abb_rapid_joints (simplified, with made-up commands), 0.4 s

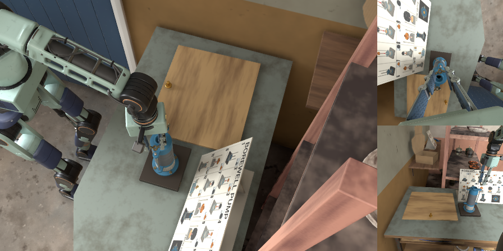R joints 32 36 26 79 -15 68 -116, 578 -153 1085, 1 1 -100, -94 -35 -1, 30. Torso joints 416. Base. Camera 799 -537 2054, -13 43 -89, 97 25 -2
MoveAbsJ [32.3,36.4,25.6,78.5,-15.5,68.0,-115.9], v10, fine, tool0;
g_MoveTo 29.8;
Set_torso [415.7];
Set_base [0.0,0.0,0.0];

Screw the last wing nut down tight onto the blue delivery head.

MoveAbsJ [32.3,36.7,25.4,78.1,-15.9,68.4,-116.3], v20, fine, tool0;
g_MoveTo 21.6;
